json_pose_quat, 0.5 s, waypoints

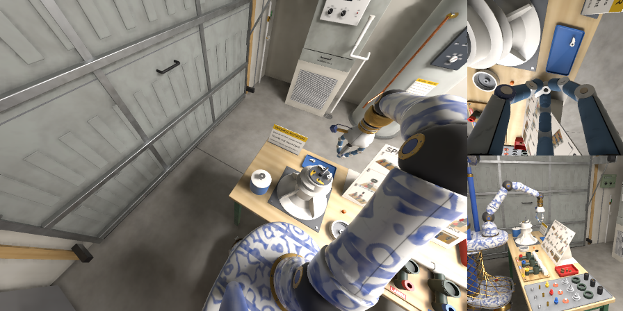R 566 14 950, 1 0 -100, 95 -31 1, 10, tips 0 -12 147, 12 7 146, -12 7 146. Base. Camera 0 190 1483, 48 31 -82, 54 -84 0
{"arm": {"position": [0.566, 0.014, 0.950], "rotation": [0.002, 0.809, 0.587, 0.003], "gripper": 0.010, "thumb": [0.000, -0.012, 0.147], "index": [0.012, 0.007, 0.146], "middle": [-0.012, 0.007, 0.146]}, "base": [0.000, 0.000, 0.000]}

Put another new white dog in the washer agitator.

{"arm": {"position": [0.486, 0.033, 1.043], "rotation": [0.001, 0.738, 0.675, -0.001], "gripper": 0.000, "thumb": [0.000, -0.008, 0.144], "index": [0.007, 0.003, 0.143], "middle": [-0.005, 0.003, 0.143]}}
